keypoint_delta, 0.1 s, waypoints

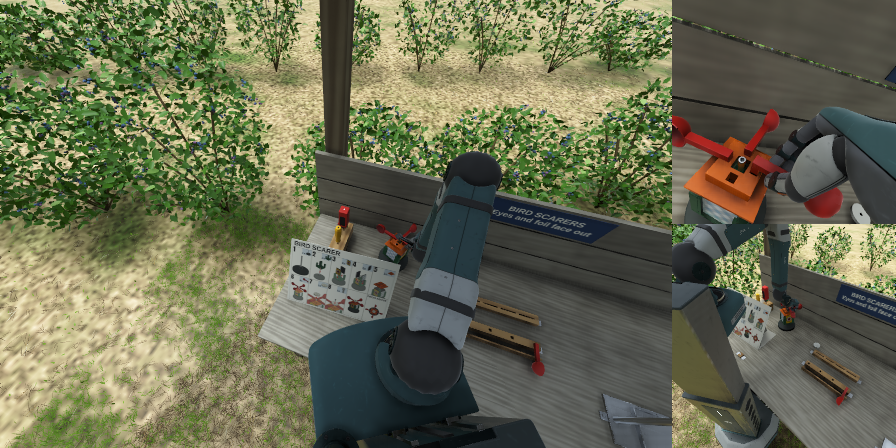R 310 868 548, -23 93 27, 73 -2 68, 7, tips 16 34 124, 21 56 126, 4 56 125. Base. Camera 1051, 0 80 60, 100 0 0

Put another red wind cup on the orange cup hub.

R501507501505500505494500495t502513496i499490497m501496498 B500500500
